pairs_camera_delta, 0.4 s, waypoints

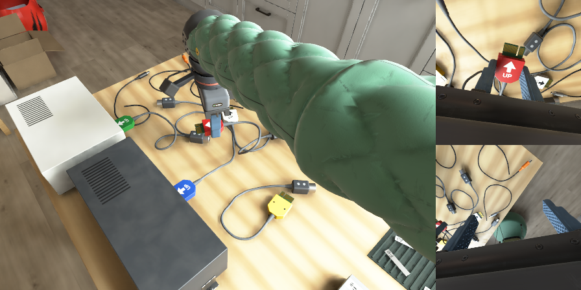R -81 -405 721, 2 65 76, 9 -76 65, 110. L -10 -46 648, 2 65 76, -22 -74 64, 39. Camera 556, -2 -65 -76

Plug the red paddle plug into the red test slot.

R: position x=+0 y=+0 z=-1 | L: position x=-60 y=+68 z=-21 rotation rx=-0.6 ry=-16.4 rz=-18.9 grip=-38
